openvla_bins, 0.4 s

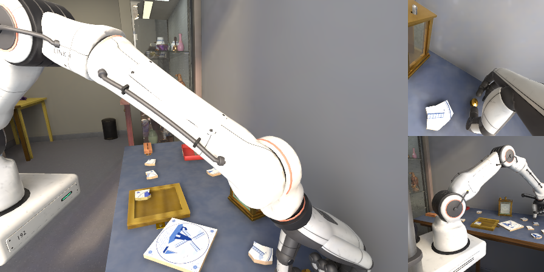R 206 280 417, 0 95 30, 98 -5 18, 17, tips 24 39 154, 24 94 156, 9 62 105, -14 57 94, -30 55 84. Base. Camera 398, -1 -96 -30

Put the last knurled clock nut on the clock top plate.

128 135 130 128 128 128 32 128 128 128 128 128 128 128 128 128 128 128 128 128 128 128 128 128 128
